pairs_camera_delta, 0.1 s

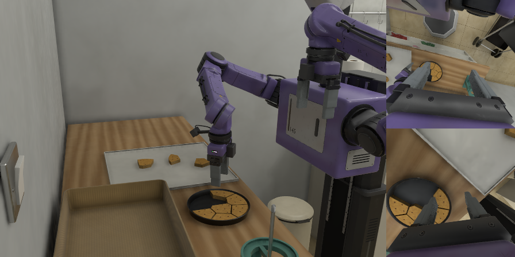R 83 148 1155, 3 92 39, 38 -37 85, 67. L 309 -52 947, -1 95 32, 34 30 -89, 94. Base. Camera 566, 1 -95 -32

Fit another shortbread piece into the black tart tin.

R: position x=-16 y=-24 z=+58 rotation rx=-1.0 ry=-0.2 rz=+0.5 | L: position x=+0 y=+0 z=+1 rotation rx=-0.1 ry=+0.0 rz=+0.0
